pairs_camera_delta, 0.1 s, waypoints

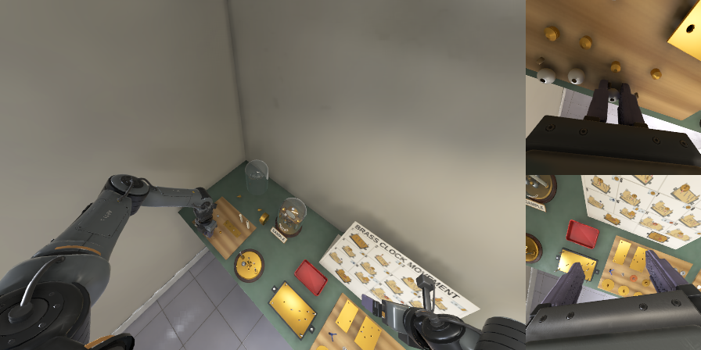R 342 367 498, 6 36 93, 97 18 -13, 94. L -287 308 941, -10 73 68, 88 38 -28, 19. Base. Camera 966, 0 -59 -81

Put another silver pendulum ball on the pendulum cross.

R: position x=+0 y=+0 z=+0 | L: position x=+1 y=-10 z=-14 rotation rx=+0.3 ry=+0.0 rz=+0.0 grip=-19
